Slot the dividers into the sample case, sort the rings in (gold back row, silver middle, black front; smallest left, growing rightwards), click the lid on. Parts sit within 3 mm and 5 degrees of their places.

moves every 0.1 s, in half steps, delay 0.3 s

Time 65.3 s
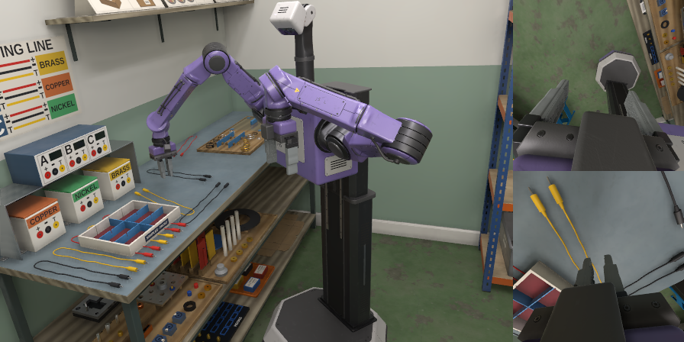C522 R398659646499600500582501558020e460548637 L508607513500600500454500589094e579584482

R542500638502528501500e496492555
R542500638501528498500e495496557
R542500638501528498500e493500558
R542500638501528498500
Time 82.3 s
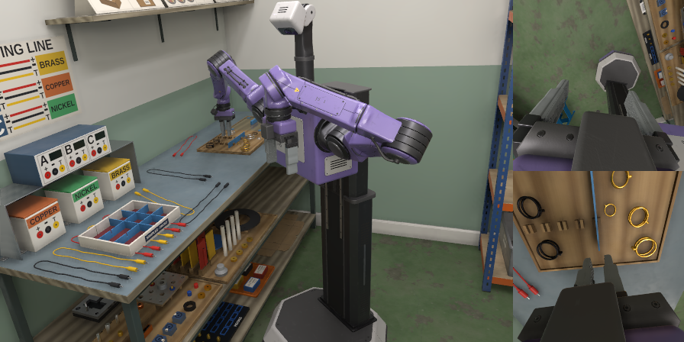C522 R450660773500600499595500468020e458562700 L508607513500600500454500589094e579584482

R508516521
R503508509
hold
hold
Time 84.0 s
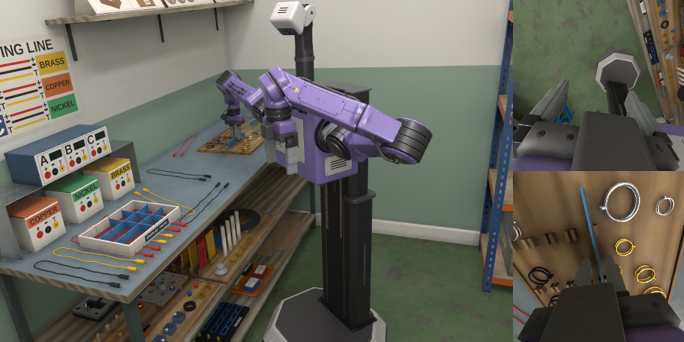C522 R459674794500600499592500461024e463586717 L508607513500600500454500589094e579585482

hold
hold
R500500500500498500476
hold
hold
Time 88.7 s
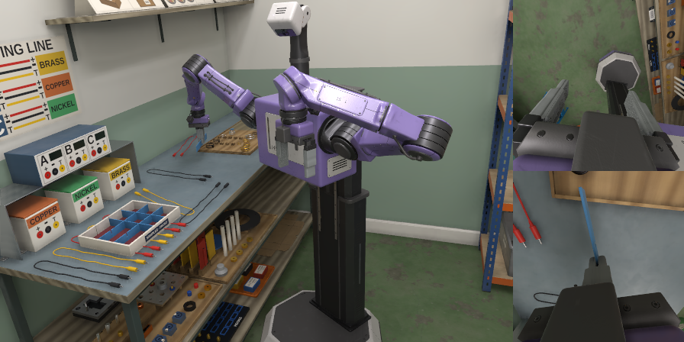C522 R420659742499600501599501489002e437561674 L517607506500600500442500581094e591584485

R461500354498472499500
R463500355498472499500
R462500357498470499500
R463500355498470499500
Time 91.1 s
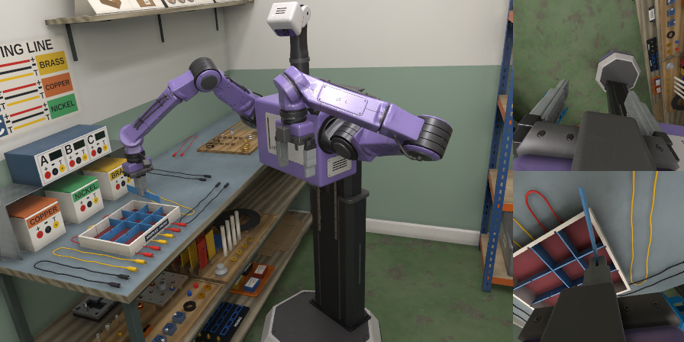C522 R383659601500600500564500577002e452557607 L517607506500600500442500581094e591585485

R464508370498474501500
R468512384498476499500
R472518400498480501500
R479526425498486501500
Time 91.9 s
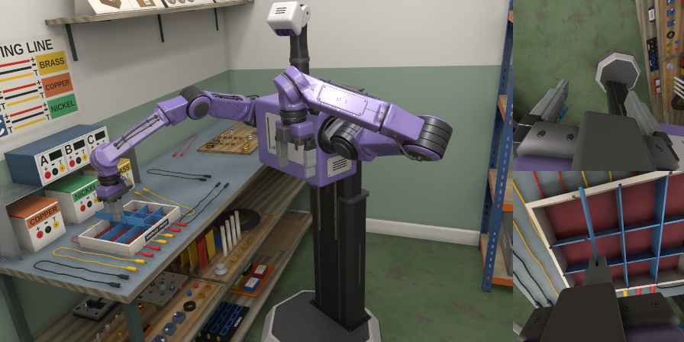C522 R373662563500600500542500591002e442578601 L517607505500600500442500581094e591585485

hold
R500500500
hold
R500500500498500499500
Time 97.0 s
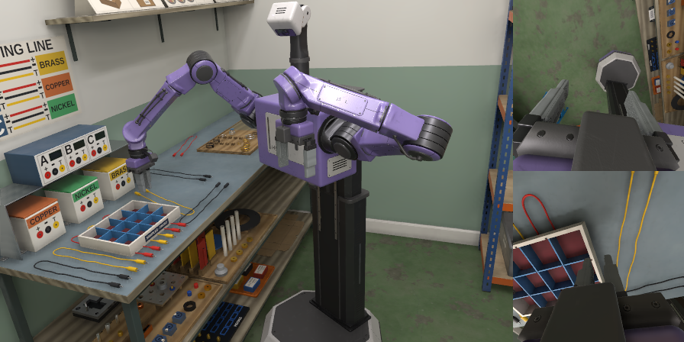C522 R384659617500600499549501587020e449551619 L517607506500600500442500581094e591585485

R535502645501506498500
R534500644500506500500
R534500644500508500500
R533500646502508501500
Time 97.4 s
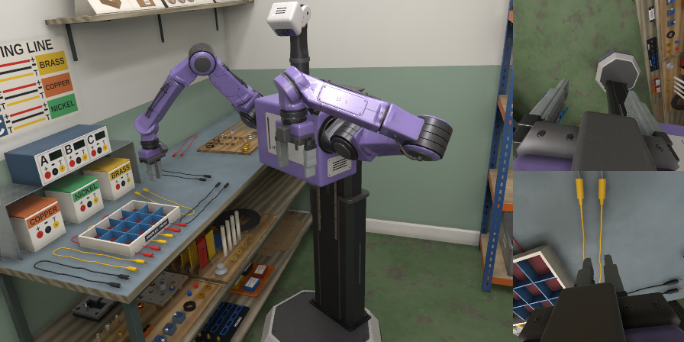C522 R389659641500600500553501585020e449547630 L517607506500600500442500581094e591585485

R535500646502508499500
R533500646502506499500
R533500646502506499500
R533500646502506501500
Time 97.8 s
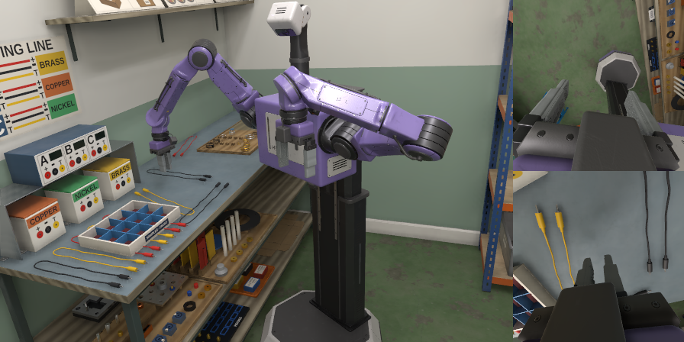C522 R394659664499600499556501583020e448544642 L517607506500600500442500581094e591585485

R535500646502508501500
R533500646500508500500e490520566
R533500646501508498500e483526555
R533500646502506499500e475534549
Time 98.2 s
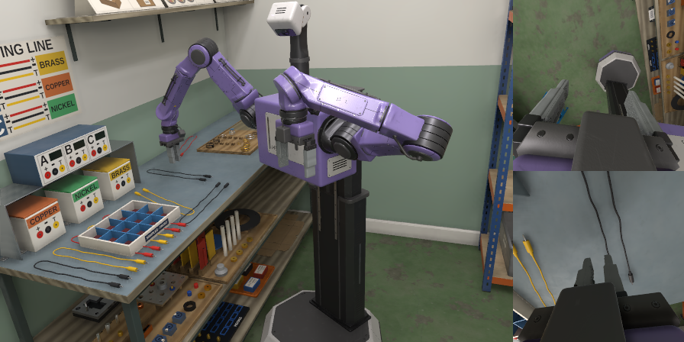C522 R398659685500600500559500581020e448545655 L517607506500600500442500581094e591585485

R533500646502506499500e477538554
R533500646502506501500e477544556
R533500646502508501500e481548563
R533500646e478556564
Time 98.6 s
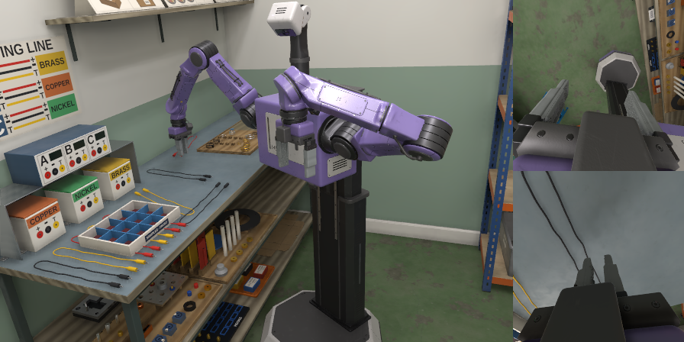C522 R404659712500600499563501578020e446548665 L517607506500600500442500581094e591585485

R533498646502508501500e485560571
R534500644502506501500e484570573
R534500644502506501500e495576580
R532502643502506501500e498588581
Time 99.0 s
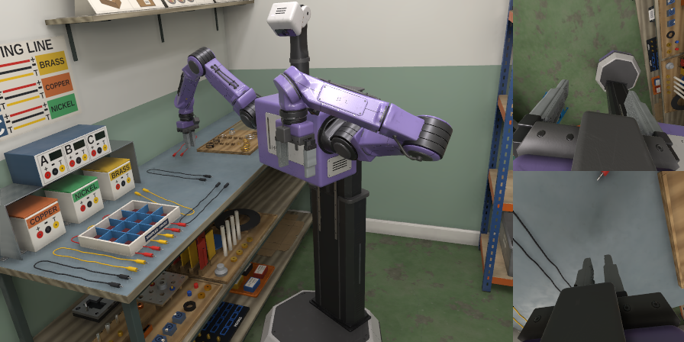C522 R409659735500600499566500576020e442556676 L517607506500600500442500581094e591585485

R531506639502506501500e506598583
R529512632502506501500e515608582
R525518616502506501500e523612576
R521526596502506501500e529614569
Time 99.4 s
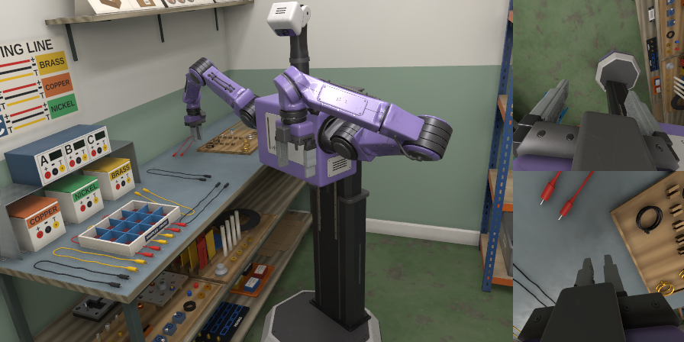C522 R415659759500600499568501573020e441568688 L517607506500600500442500581094e591585485

R514534569e531600557
R509540545e527582542
R503530524e518550524
hold
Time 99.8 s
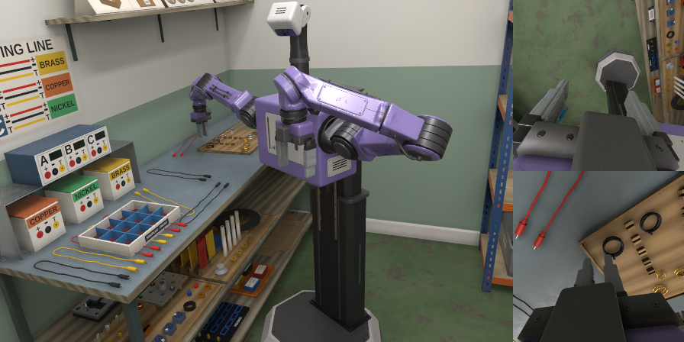C522 R419662779500600499571500571020e444586702 L517607506500600500442500581094e591585485

hold
hold
R500500500
hold
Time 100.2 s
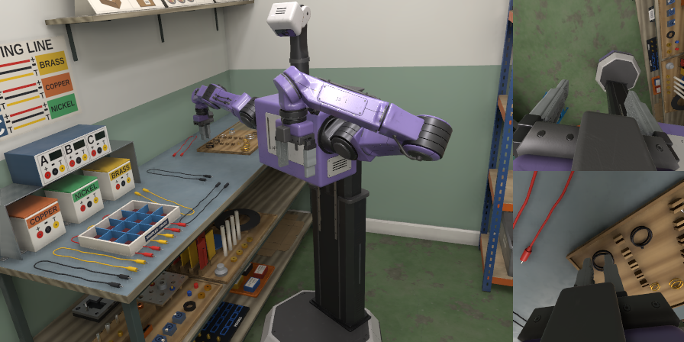C522 R420667785500600500571500570020e447597707 L517607506500600500442500581094e591585485

R507508498500500500480
R519520491
R526532485
R523542486
R516542490
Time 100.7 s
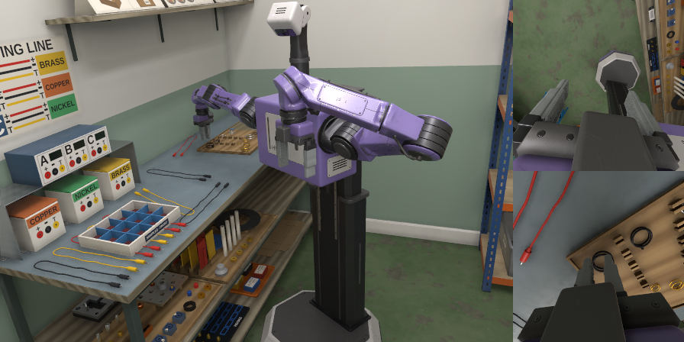C522 R420667785500600500571500570016e447597707 L517607506500600500442500581094e591585485

R507538496
R505528497
hold
hold
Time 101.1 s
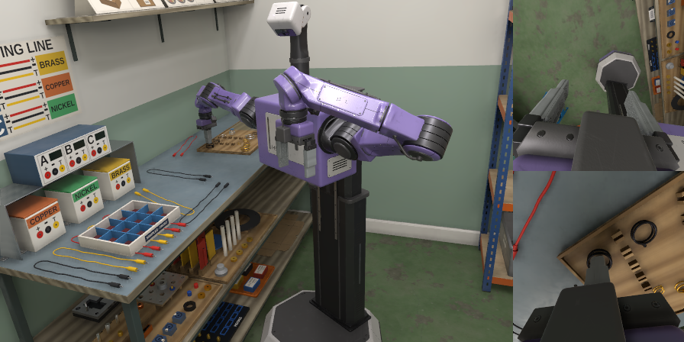C522 R424673783500600500571500570000e445595705 L517607506500600500442500581094e591585485

hold
hold
hold
R501496498
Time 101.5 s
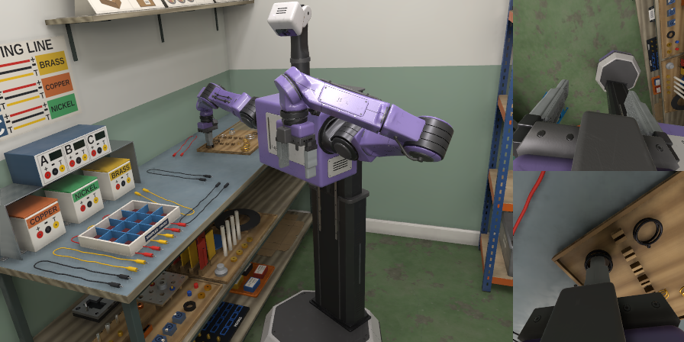C522 R425677783500600500571500570000e445596705 L517607505500600500442500581094e591585485

hold
R499504502500500500510
R499502502500500500509
hold
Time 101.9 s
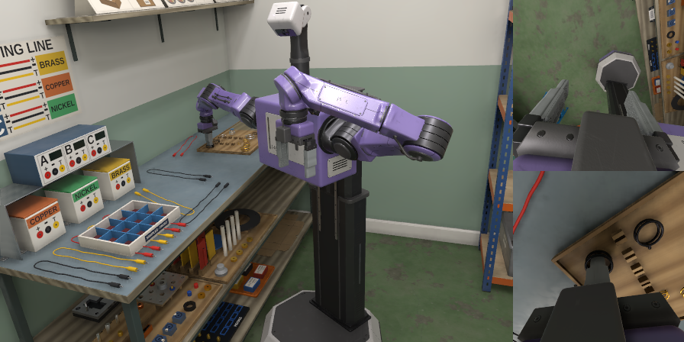C522 R425677782500600500571500570000e446596706 L517607505500600500442500581094e591585485

hold
R500498500
R500496500
R500486500
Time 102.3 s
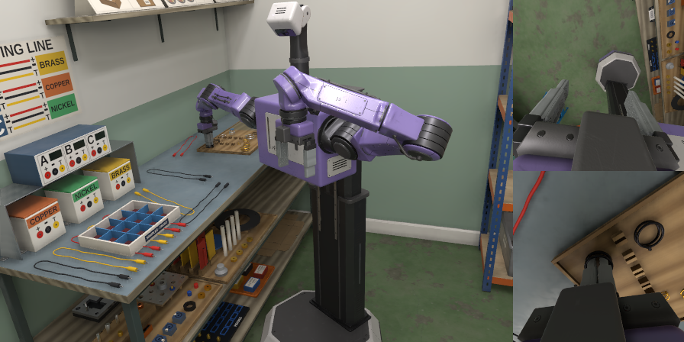C522 R424677783500600500571500570007e446596706 L517607506500600500442500581094e591585485

R501470498
R499448489500494500500
R493428475500484500500
R487422446500474500500
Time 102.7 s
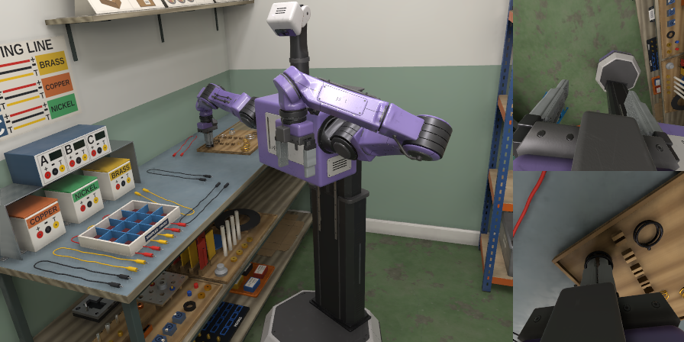C522 R424676783500600500571500570006e446596706 L517607506500600500442500581094e591585485

R477430411500466500500
R470448380498462499500
R465468362499458498500
R463482353499458498500
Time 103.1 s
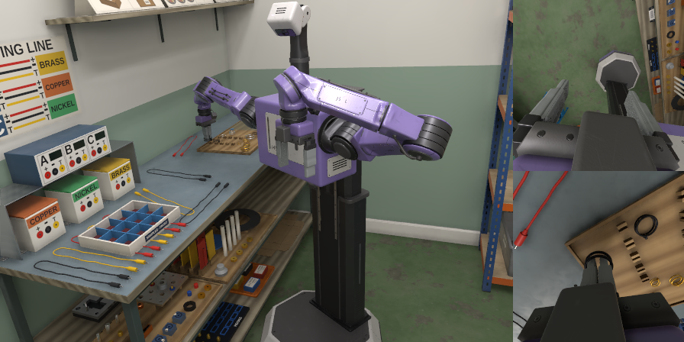C522 R423665778499600500565500576007e442587701 L517607506500600500442500581094e591584485

R464492351499456498500
R464498351498456499500
R464500351498456499500e488448390
R464500351498458499500
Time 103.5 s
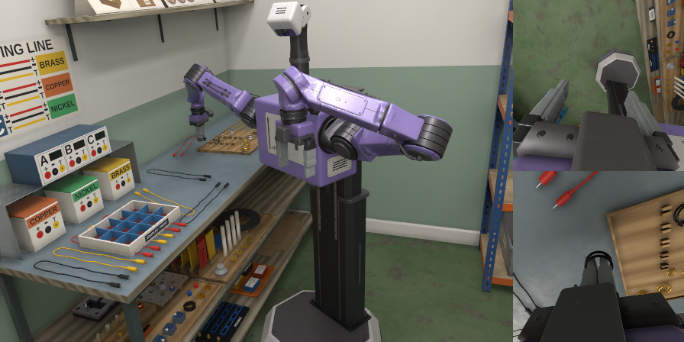C522 R418660757499600501546499589007e435571684 L517607506500600500442500581094e591584485

R464500351499458498500
R464500351499458498500
R464502351499458498500
R463500353498458499500e518474401
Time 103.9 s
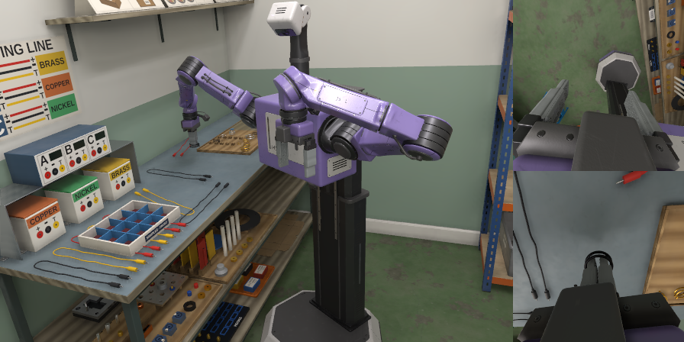C522 R412659733499600501524500597007e433562666 L517607506500600500442500581094e591584485

R461500352498458499500
R461500352498458499500
R464502351498458499500
R466502352498458499500e534488414
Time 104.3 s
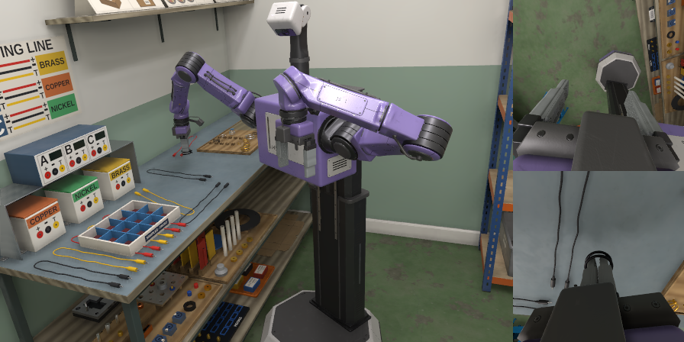C522 R407659712500600501503499600007e435556649 L517607506500600500442500581094e591584485

R470500351498458499500e538490415
R475500350498458499500e541494419
R479500349498458499500e544494424
R483500349498458499500e549496427
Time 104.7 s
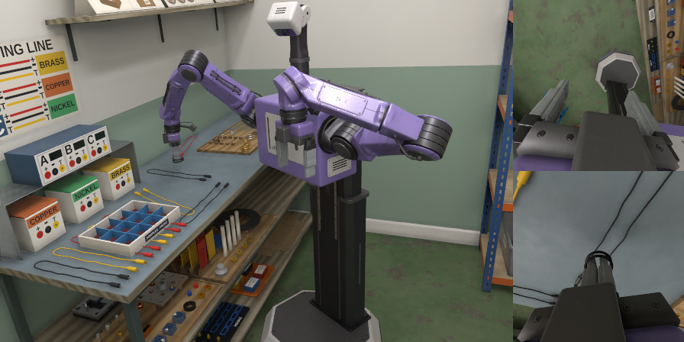C522 R401659688500600501480499598006e440553634 L517607506500600500442500581094e591584485

R490500348498458499500e551496430
R496500348498458499500e553498435
R502500348498458499500e555492450
R506500349498458499500e552482474
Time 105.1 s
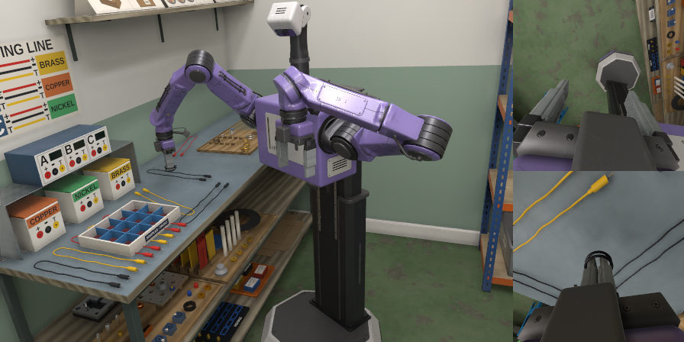C522 R397659664500600500457500590006e447552620 L517607506500600500442500581094e591584485

R511500349498458499500e545474497
R514500350498458499500e537470509
R515500348498458501500e527474514
R516502352498458501500e518484510
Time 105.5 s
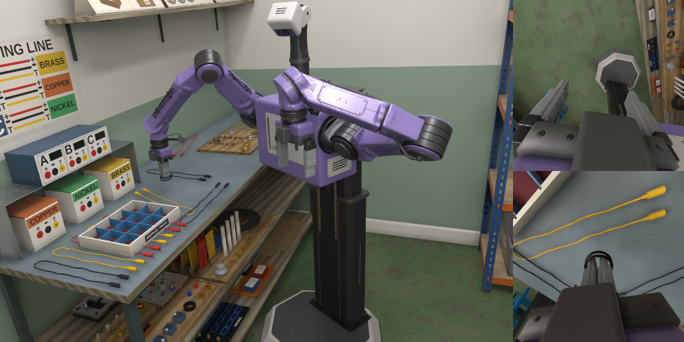C522 R398660636500600501435500576006e456551611 L517607505500600500442500581094e591585485

R516504357498460501500e507492504
R517510369500462500500e502504494
R514516385500468500500e492510493
R511526409498474499500e484516491
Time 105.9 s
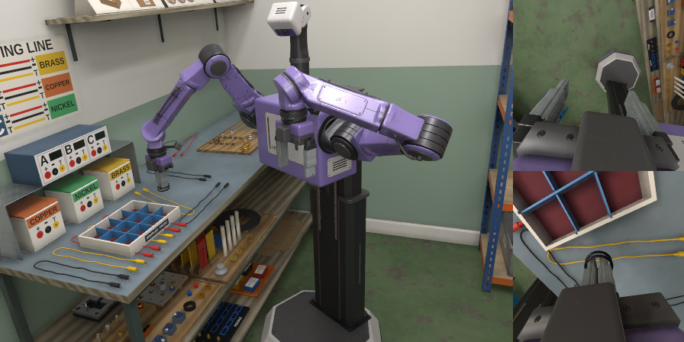C522 R400660612500600500419500559006e461548612 L517607506500600500442500581094e591584485

R507534435498482499500e480518490
R506532460
R504522480
hold
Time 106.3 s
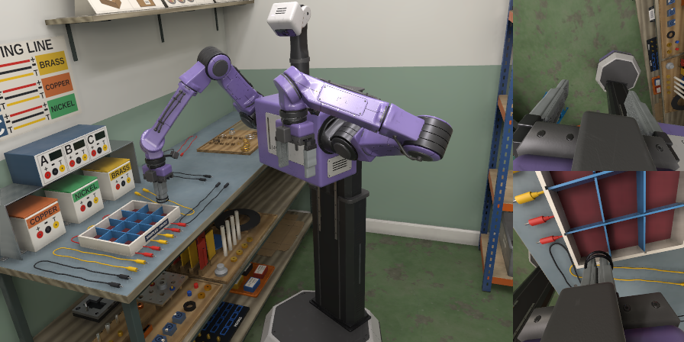C522 R403663594500600501410500543006e461549611 L517607505500600500442500581094e591585485

R501504498
hold
hold
hold
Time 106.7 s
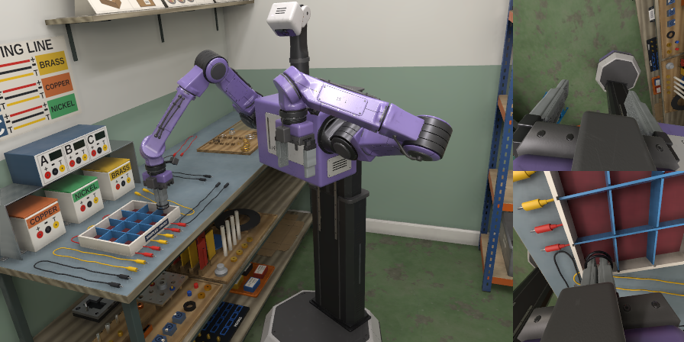C522 R403667590500600500409500541006e458551609 L517607506500600500442500581094e591585485

R500516500
R500532500
R500546500
R500550500
R500546500
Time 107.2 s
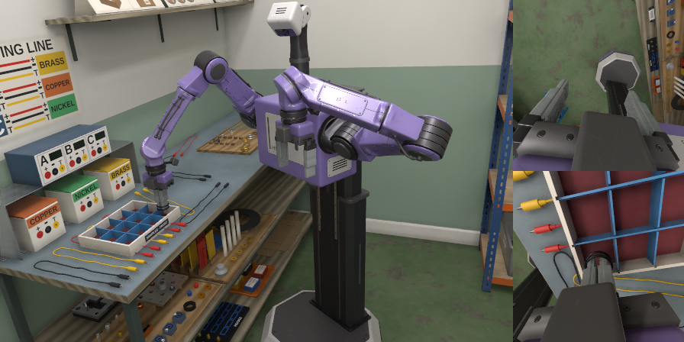C522 R403668590500600500409500541006e458552609 L517607506500600500442500581094e591585485

R500536500
R500522500
hold
hold
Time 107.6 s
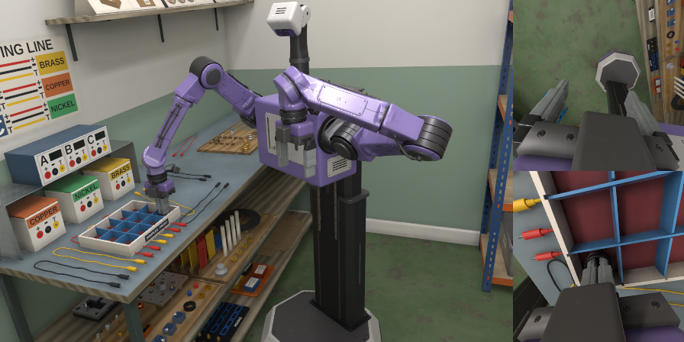C522 R403676590501600500409500541006e454556608 L517607506500600500442500581094e591585485

hold
R500500500500500500495
hold
R500500500
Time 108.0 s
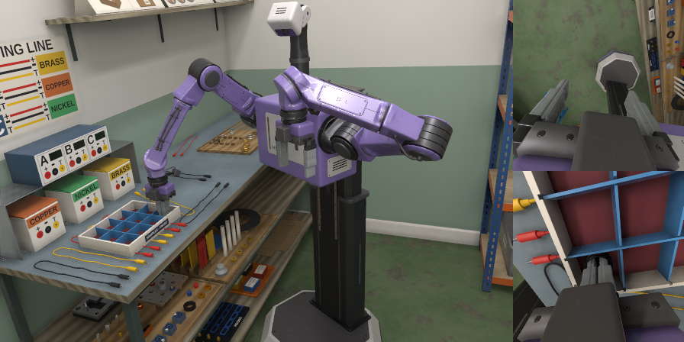C522 R403678590500600500409500541006e453557607 L517607506500600500442500581094e591585485

hold
R500498500
R500488500
R500472500
R500456500
R501442502
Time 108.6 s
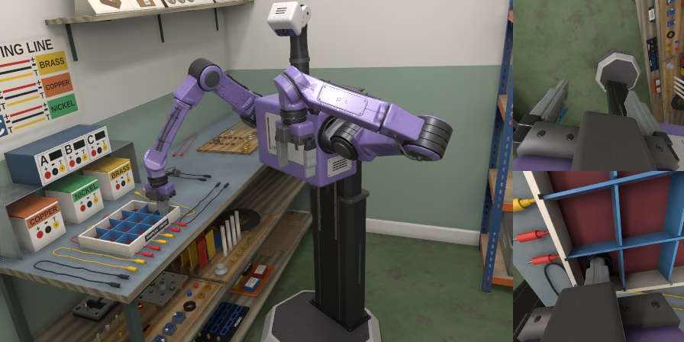C522 R403678590500600500409500541000e453557607 L517607506500600500442500581094e591585485

R504428514
R506422529e542454527
R512434550500500500500e538454534
R514454565e529460536
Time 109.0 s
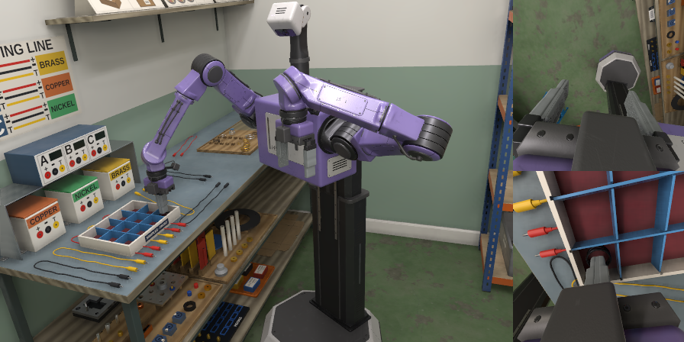C522 R403670590500600500409500541000e455554609 L517607506500600500442500581094e591585485

R517476568
R514490563
R510496543
hold
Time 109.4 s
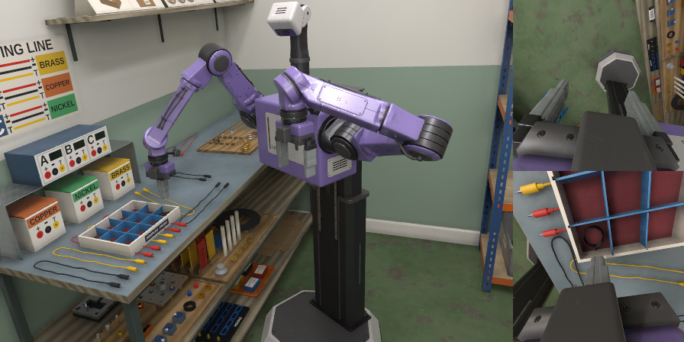C522 R405660598500600500409500541000e461546614 L517607506500600500442500581094e591584485

hold
hold
hold
B500500495
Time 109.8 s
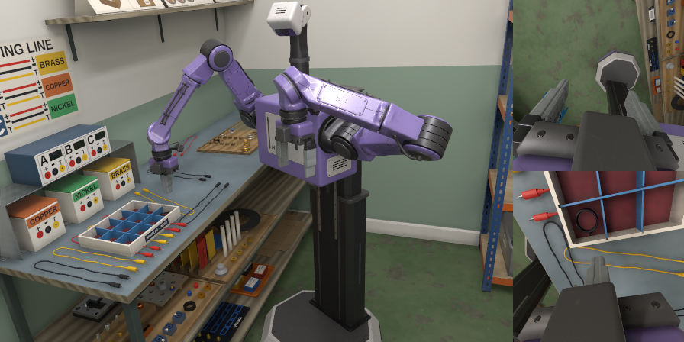C522 R406659605500600500409500541000e463543618 L517607506500600500442500581094e591584485

B500500481
B500500462
R499502504 L497500503 B500500448
B500500444
B500500449
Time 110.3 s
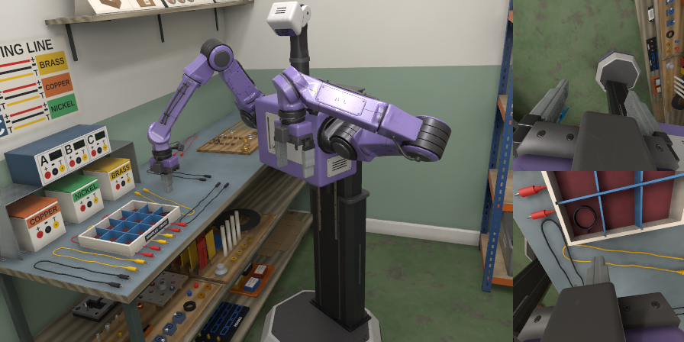C522 R407659606500600500409500541000e463543620 L516607506500600500442500582094e589585484

B500500463
B500500482
R501498496 L503500497
hold
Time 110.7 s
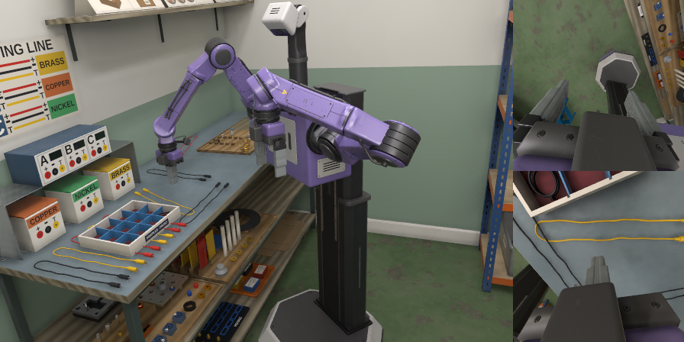C522 R408660629500600500417500556000e465543632 L499607512500600500457500590094e569584478

hold
hold
hold
R500500529500510500540
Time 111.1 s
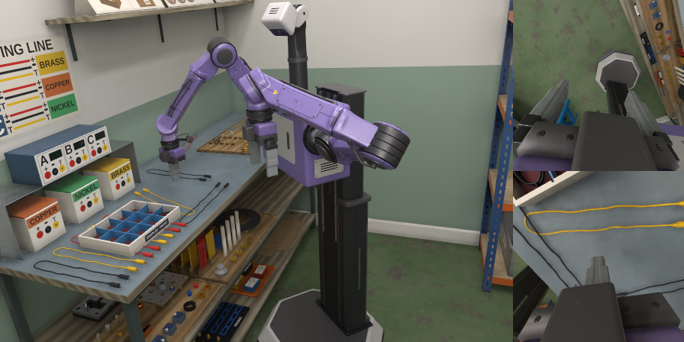C522 R409659633500600500419500559000e466543634 L496607513500600500460500591094e565584477

R501498559500520500540
R501498594500530500537
R500500617500538500500
R499500634500542500500
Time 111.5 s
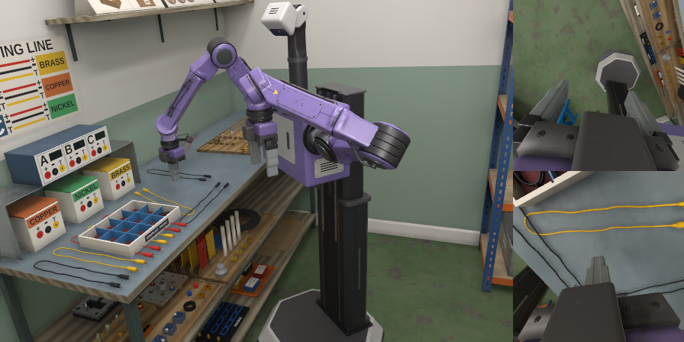C522 R408659633500600500419500559012e466543634 L496607513500600500459500591094e565584477

R499500640500546500500e479500550
R501500642500546500500
R504500644502548501500
R511500643502548501500
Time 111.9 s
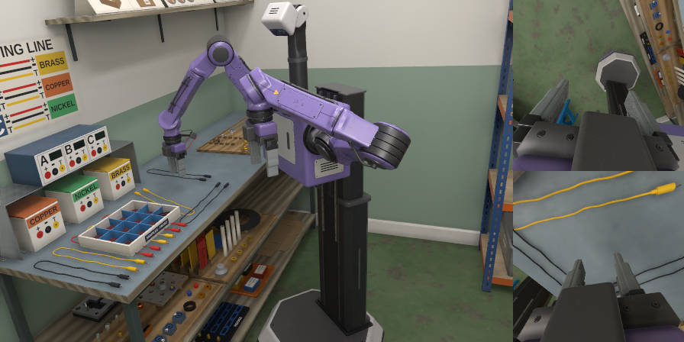C522 R408659648500600500430500571049e464542641 L496607513500600500459500591094e565584477

R517500643502548501500
R526500642502546501500
R535500640502546501500
R544500637502546501500e492508554
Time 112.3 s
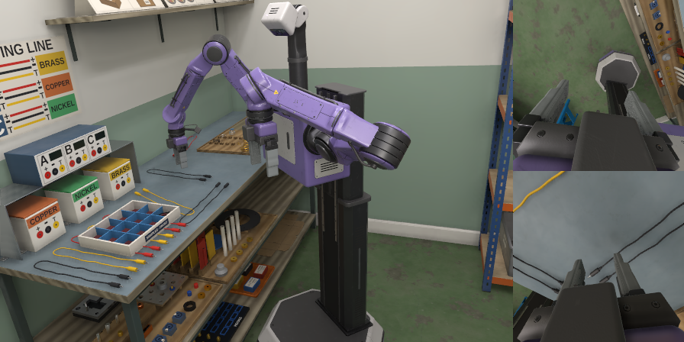C522 R408659673500600499454501589049e460542651 L496607513500600500459500591094e565584477

R554500633502548499500
R561498629502548499500
R568498627502548501500
R573498623500546500500
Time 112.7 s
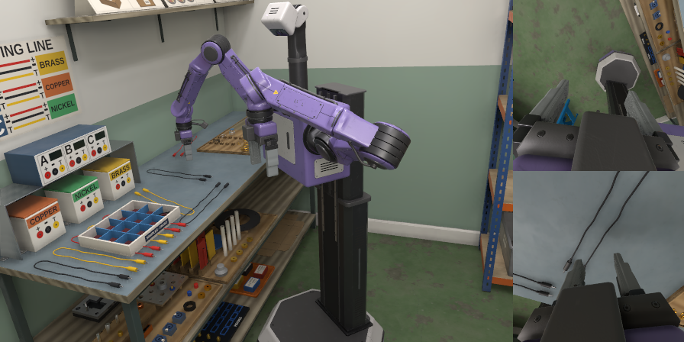C522 R412659694500600499475500597049e458543661 L496607513500600500459500591094e565584477

R580500621500546500500
R583500617500546500500
R584500615502546499500
R584500615502548499500e495522551
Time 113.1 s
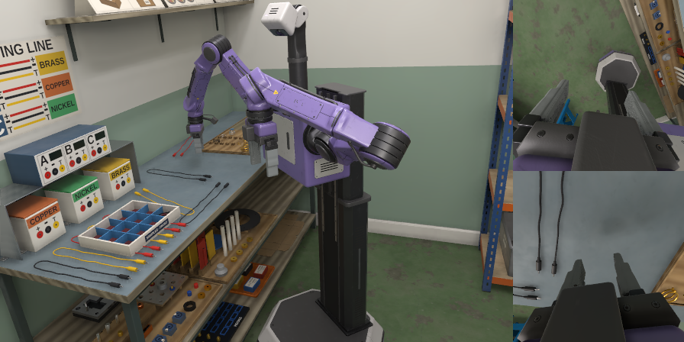C522 R423659717500600500506500600049e459544671 L496607513500600500459500591094e565584477

R586500616502548499500e487530548
R586500616501548498500e489534555
R586500616500546500500e490538560
R586502616502546501500e491544564
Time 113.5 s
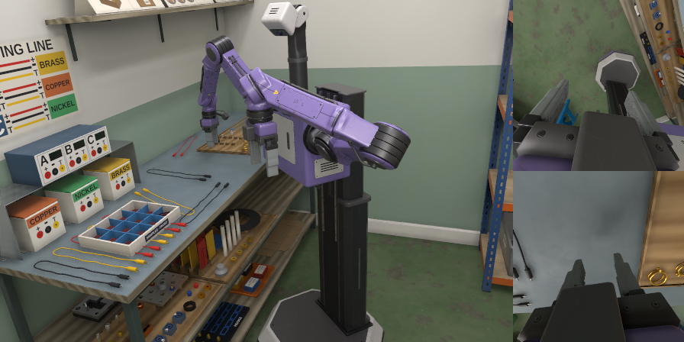C522 R437659736500600500531501595049e460546681 L496607513500600500459500591094e565584477

R585504614502546501500e496550568
R580508608502544499500e494558567
R575510602501542498500e501560567
R566518591502538499500e507558565
